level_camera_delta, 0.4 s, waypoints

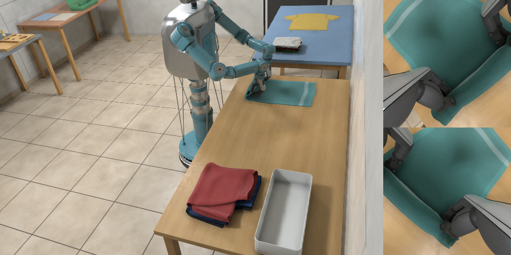R 248 1140 1897, -66 70 28, 65 71 -27, 0, tips 16 41 123, 21 55 125, 3 52 123. L 319 1142 2069, -65 71 27, -65 -70 28, 1, tips 16 -35 125, 21 -50 126, 4 -50 125. Base. Camera 1971, -8 58 81, 99 13 0

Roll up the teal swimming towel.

R502499499488500472525t499482502i501515500m501516502 L502498500489500473523t499511500i500481500m500484500 B500501500
